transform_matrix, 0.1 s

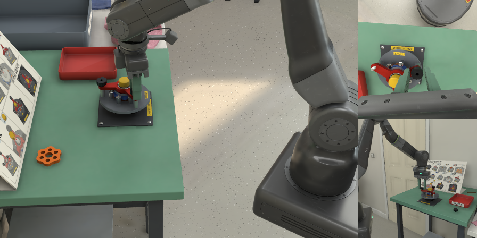R 522 86 939, -1 0 -100, -70 71 0, 31. Base. Camera -81 912 1705, 38 -66 -64, -85 -52 3
matrix: -0.710 -0.704 -0.006 0.522 -0.704 0.710 -0.003 0.086 0.007 0.002 -1.000 0.939; gripper: 0.031
base: 0.000 0.000 0.000

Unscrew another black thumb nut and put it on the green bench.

matrix: -0.612 -0.791 0.001 0.522 -0.791 0.612 0.000 0.086 -0.001 -0.001 -1.000 0.940; gripper: 0.020
